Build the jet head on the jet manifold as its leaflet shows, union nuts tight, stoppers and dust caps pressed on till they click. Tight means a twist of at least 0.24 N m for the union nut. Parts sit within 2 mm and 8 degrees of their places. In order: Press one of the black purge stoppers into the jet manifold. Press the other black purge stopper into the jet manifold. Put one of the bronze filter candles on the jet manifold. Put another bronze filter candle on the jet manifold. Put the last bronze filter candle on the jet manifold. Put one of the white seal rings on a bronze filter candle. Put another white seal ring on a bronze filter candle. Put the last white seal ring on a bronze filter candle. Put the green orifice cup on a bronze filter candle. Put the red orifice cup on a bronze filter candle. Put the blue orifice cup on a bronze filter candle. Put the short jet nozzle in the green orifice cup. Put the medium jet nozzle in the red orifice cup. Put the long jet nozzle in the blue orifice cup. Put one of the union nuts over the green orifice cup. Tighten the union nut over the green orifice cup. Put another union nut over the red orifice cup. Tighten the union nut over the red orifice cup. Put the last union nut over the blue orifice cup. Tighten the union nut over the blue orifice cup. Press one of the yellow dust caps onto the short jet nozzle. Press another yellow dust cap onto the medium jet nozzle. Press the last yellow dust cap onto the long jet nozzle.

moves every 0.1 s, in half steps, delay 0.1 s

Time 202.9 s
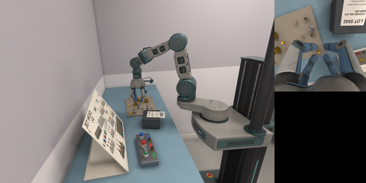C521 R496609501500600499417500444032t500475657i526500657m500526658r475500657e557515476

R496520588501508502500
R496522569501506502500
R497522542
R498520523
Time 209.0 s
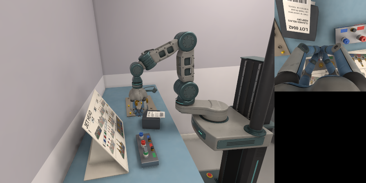C521 R497609448500600501429500430009t500487657i514500658m500514658r486500657e561513456

R500502389499488498500t500508496i488500494m501486493r510500495
R501504391499490498500
R502504398498490501500
R502506419498492501500
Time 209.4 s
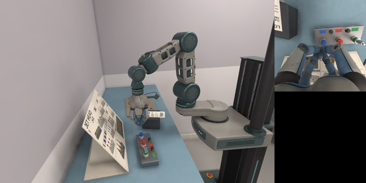C521 R497610424500600500435500424009t500487658i514500658m500514658r486500657e558513447

R500506445498494501500
R499510459
R500510463500496500500
R499508474
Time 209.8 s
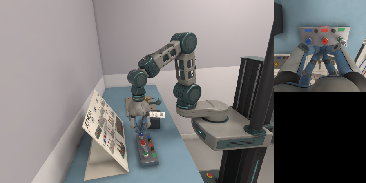C521 R497611410499600500438499422009t500487657i514500658m500514658r486500657e555514440

R500506487
hold
hold
R500500500
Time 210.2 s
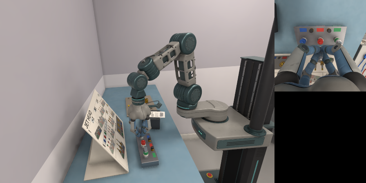C521 R497613406500600500439500421009t500487657i514500658m500514658r486500657e553514438

hold
hold
R510508502
R518518503
R515520503
